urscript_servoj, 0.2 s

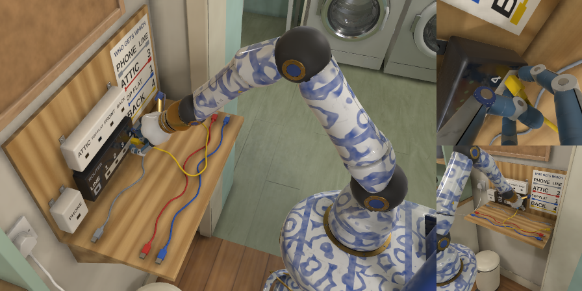R joints 1 32 -7 109 143 12 34, 685 -51 64, 75 0 -66, -66 -1 -75, 32, tips 0 29 102, 18 11 147, -19 11 146. Torso joints 511. Base. Camera 224 568 827, 22 -65 -73, -95 -33 0
servoj([0.0164, 0.5542, -0.1230, 1.9110, 2.4915, 0.2155, 0.5940])
rq_move(198)
set_thumb([0.000, 0.029, 0.102])
set_index([0.018, 0.011, 0.147])
set_middle([-0.019, 0.011, 0.146])
set_torso([0.511])
set_base([0.000, 0.000, 0.0000])

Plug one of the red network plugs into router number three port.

servoj([0.0216, 0.5370, -0.1169, 1.9220, 2.4838, 0.2090, 0.5979])
rq_move(199)
set_index([0.018, 0.011, 0.146])
set_middle([-0.018, 0.011, 0.146])
